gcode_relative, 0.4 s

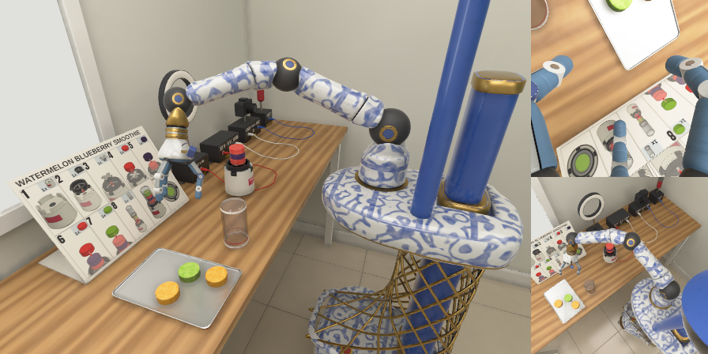R 553 389 158, -12 42 -90, 80 58 16, 108, tips 0 -63 147, 54 31 147, -53 31 147. Base. Camera 2 920 585, 40 -79 -47, -90 -44 -3

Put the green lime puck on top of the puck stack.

G91 G1 X-66.7 Y68.6 Z-40.0 A8.2 B-0.1 C19.5 S108.9
